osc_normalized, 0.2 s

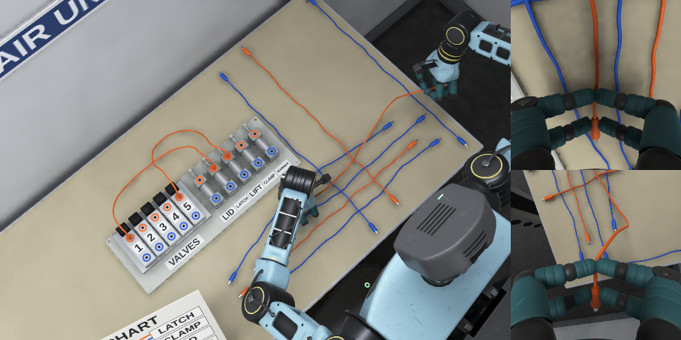R 311 -452 191, -4 31 -95, 89 -42 -17, 0, tips 19 -6 108, 19 7 109, -19 11 108, -19 -11 108. L 404 -48 15, -1 -2 -100, -94 33 0, 0, tips 19 6 109, 19 -8 108, -19 -12 108, -19 10 108. Base. Camera 126 345 1703, 24 -22 -94, -76 -65 -4

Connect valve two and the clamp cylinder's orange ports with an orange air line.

[0.028, 0.014, 0.026, -0.012, -0.001, 0.000, 1.00, 0.000, 0.000, 0.000, 0.000, 0.000, 0.000, 0.000, 0.000, 0.000, 0.000, 0.000, 0.000, 0.020, 0.026, 0.077, -0.012, -0.001, 0.041, 1.00, 0.000, 0.000, 0.000, 0.000, 0.000, 0.000, 0.000, 0.000, 0.000, 0.000, 0.000, 0.000, 0.000, 0.000, 0.000]
